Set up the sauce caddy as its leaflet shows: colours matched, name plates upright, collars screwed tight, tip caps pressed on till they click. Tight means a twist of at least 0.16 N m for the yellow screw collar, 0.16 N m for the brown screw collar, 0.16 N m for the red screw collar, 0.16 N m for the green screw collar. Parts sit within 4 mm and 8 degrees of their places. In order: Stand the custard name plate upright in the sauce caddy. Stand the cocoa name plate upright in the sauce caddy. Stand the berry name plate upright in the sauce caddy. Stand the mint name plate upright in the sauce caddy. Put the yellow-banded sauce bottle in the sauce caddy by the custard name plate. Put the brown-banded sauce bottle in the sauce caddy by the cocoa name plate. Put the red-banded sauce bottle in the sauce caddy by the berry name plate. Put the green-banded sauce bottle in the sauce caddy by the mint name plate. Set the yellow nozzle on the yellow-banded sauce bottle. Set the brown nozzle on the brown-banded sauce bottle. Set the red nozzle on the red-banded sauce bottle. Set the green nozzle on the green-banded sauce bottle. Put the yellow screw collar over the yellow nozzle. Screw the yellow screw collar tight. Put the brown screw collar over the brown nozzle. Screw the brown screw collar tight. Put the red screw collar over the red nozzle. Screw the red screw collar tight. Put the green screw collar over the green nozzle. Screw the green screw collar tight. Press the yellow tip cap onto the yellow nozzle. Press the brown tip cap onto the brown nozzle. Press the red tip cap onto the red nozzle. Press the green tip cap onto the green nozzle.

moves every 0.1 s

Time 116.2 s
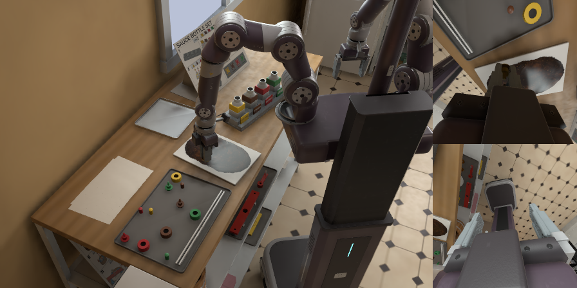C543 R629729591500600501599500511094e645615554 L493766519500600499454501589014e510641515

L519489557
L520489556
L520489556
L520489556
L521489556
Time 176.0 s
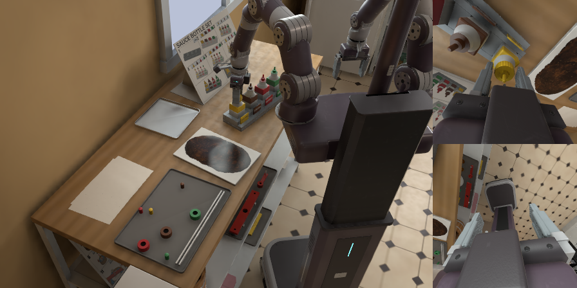C543 R629729591500600501599500511094e645615554 L524763597500600499484499401047e539644566

L501500499500451501500
L501499499500451500500
L501499499500451500500
L501499499500451500500
L501499499500452500500
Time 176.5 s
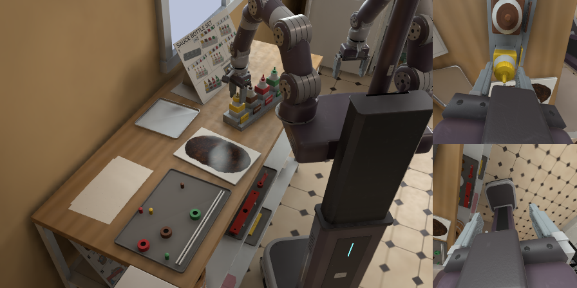C543 R629729591500600501599500511094e645615554 L524763597500600498571498430047e539645567

L501499499500452500500
L501499499500451500500
L501499499500451500500
L501499500500451500500
L500500500500451500500
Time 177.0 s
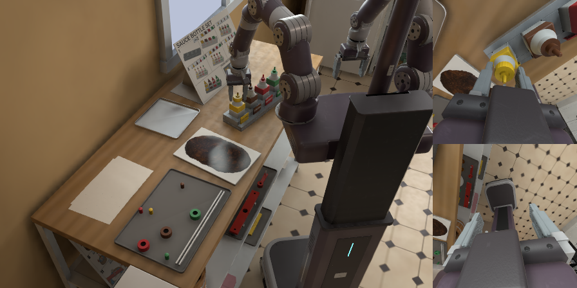C543 R629729591500600501599500511094e645615554 L524763597501600498599499517047e539645567

L500500499500451500500
L501499499500451500500
L501498499500451500500
L501499499501452500500
L500499499501452500500
